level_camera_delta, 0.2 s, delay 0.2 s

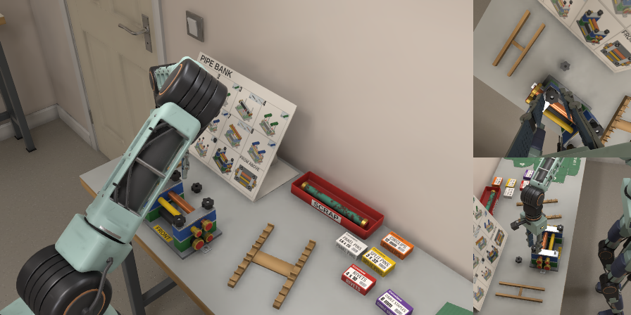R -164 848 995, -1 100 0, 99 1 11, 38. Base. Camera 974, 0 63 78, 100 0 0

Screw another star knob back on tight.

R499500500500505500483 B500500500
